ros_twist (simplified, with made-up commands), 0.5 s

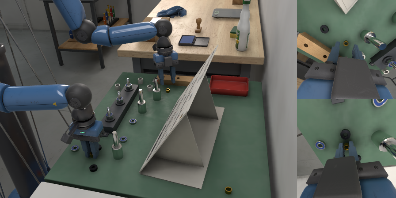R 350 -171 14, 0 1 -100, 100 -1 0, 17. L 524 263 57, 7 -13 -99, -89 -46 0, 40. Base. Camera 744 -810 669, -23 81 -54, 97 24 -7

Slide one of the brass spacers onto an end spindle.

right_twist: {linear: {x: 0.001, y: 0.032, z: 0.061}, angular: {x: 0.00, y: 0.00, z: -0.03}}
right_gripper: {position: 0.000}
left_twist: {linear: {x: 0.000, y: 0.000, z: 0.000}, angular: {x: 0.00, y: 0.00, z: 0.00}}
left_gripper: {position: 0.040}
cmd_vel: {linear: {x: 0.000, y: 0.000}, angular: {z: 0.000}}
